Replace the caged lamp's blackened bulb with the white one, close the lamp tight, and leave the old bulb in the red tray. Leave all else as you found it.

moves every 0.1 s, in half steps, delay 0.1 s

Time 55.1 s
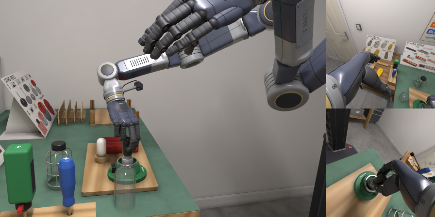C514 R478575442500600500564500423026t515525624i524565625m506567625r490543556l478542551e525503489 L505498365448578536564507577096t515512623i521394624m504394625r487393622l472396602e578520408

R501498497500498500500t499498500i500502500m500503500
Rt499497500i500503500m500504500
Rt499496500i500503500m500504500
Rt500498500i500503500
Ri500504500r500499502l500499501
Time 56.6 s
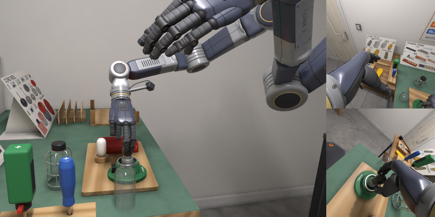C514 R478574442500600501515501401037t515521624i524573626m506573625r490540564l478540558e537510503 L505498365448578536564507577096t515512623i521394624m504394625r487393622l472396602e578520408

R504498492501598502500e573542528
R502498493500592500500l500499501
R501498497500586500500e551544493
R504498499500586500500
R501498497501590502500
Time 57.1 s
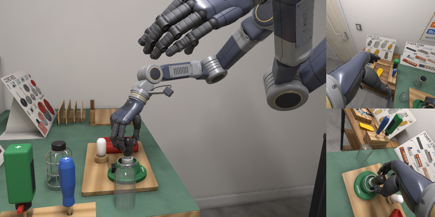C514 R478574442500600501432501427037t515521624i524573626m506573625r490540566l479539560e555520510 L505498365448578536564507577096t515512623i521394624m504394625r487393622l472396602e578519408

R502498499501594502500
R504500499502600499500
R504502499502608499500e484530423
R504502499504610499500
R503502501504612499500t500504500i500494500m500496500
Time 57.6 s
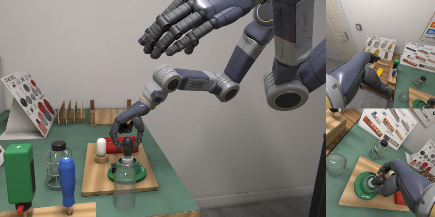C514 R478574442500600499401500510037t515521624i524573626m506573625r490540566l479539560e561534493 L505498365448578536564507577096t515512623i521394624m504394625r487393622l472396602e578519408

R504504501502612499500t500505500m500495500e426482426
R504504499502604499500i500493500m500495500
R504502499504564499500t500499500i500493500m500495500
R506500498503522497500i500493500m500495500
R506500500501504497500t500502500i500498500m501500500
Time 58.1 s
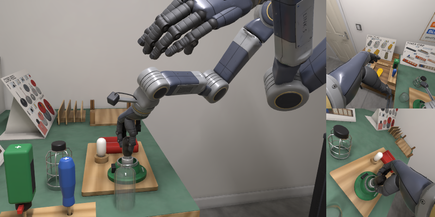C514 R478575442499600500447500585028t515523624i524565626m506567626r490540566l479539560e546531476 L505498365448578536564507577096t515512623i521394624m504394625r487393622l472396602e578519408

Rt501508498i499496498m500498498r500500499l500501499
R506500498500492500500t501514497i498493497m500495497r500500497l501500497
R504500499499454498500t501516496i498491497m500493497l501500497
R504500501499412498500m500493498r500500497l501500497e553520562
R504500501500392500500i499490497r500500497l501500497
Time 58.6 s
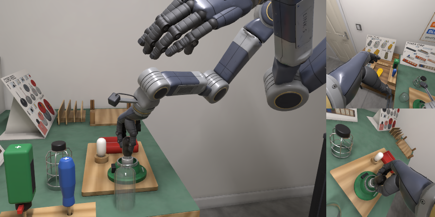C514 R478575442500600500436500577025t515525624i524565626m506566624r490540563l479539558e549532478 L505498365448578536564507577096t515512623i521394624m504394625r487393622l472396602e578519408

R504498499500390500500e565510567
R504498499500390500500r500500497l500500498e547494569
R504500499498390501500
R504498499498396501500r500501497l500500498e497460577
R504500499500404500500
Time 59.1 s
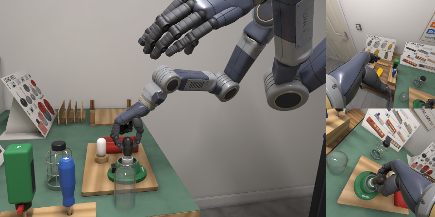C514 R478575442500600501401500484025t515525624i525564625m506565625r490540559l479539554e563532498 L505498365448578536564507577096t515512623i521394624m504394625r487393622l472396602e578519408

R504500501499410498500
R503500501497412499500r499501498l500501499
R503500501499414498500
R503500501499412498500
R503500501499410498500r500502499l500501499
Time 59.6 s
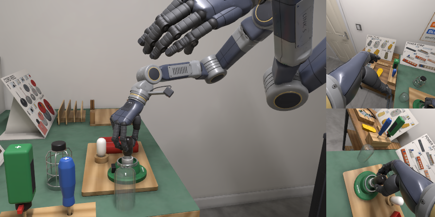C514 R478575442500600501448501415024t515525624i525564625m506565625r490542557l479540552e552518511 L505498365448578536564507577096t515512623i521394624m504394625r487393622l472396602e578519408

R501500502499404498500
R501500502499394498500e413456437
R503500501498390501500
R500500500500390500500i498491498l500501500
R502498499499418498500t500506499i499496499m500497499
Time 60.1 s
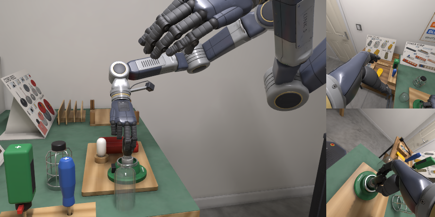C514 R478574442499600500538500408024t515525624i525564625m506565625r490543556l478541551e532508498 L505498365448578536564507577096t515512623i521394624m504394625r487393622l472396602e578520408

R502498499499462498500t500499500i500499500m500500501l500499500
R502498499t499498500i500501500m500502500l500499500
Rt499497500i500503500m500503500
Rt500496500i500504500m500504500
Rt500497500m500504500
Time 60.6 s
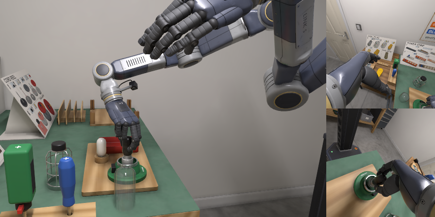C514 R478574442500600499569500428029t515523624i525567626m506568625r490543556l478541551e525503486 L505498365448578536564507577096t515512623i521394624m504394625r487393622l472396602e578520408

Rt500499500
Ri499504500m500502500r500499502l501499502
Rr500498506l501499505
Rm500501500r500498504l501499504
R504496499r500498506
